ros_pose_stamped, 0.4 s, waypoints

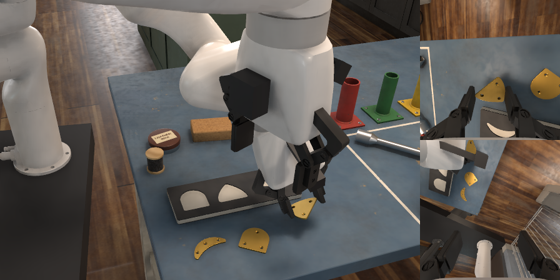R 435 -158 268, 0 0 -100, 51 -86 0, 89. L 547 -10 60, 32 -23 -92, -94 -17 -29, 50. Camera 295 -551 584, 14 80 -58, 99 -17 1
right_pose: {position: {x: 0.4350, y: -0.1583, z: 0.2678}, orientation: {x: -0.965, y: -0.264, z: -0.001, w: 0.002}}
right_gripper: {position: 0.0890}
left_pose: {position: {x: 0.5473, y: -0.0102, z: 0.0597}, orientation: {x: -0.737, y: 0.645, z: -0.200, w: 0.022}}
left_gripper: {position: 0.0503}

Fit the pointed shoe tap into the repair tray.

right_pose: {position: {x: 0.4350, y: -0.1582, z: 0.2680}, orientation: {x: -0.965, y: -0.264, z: -0.001, w: 0.002}}
left_pose: {position: {x: 0.4722, y: 0.0521, z: 0.0672}, orientation: {x: -0.566, y: 0.806, z: -0.158, w: 0.067}}
left_gripper: {position: 0.0482}
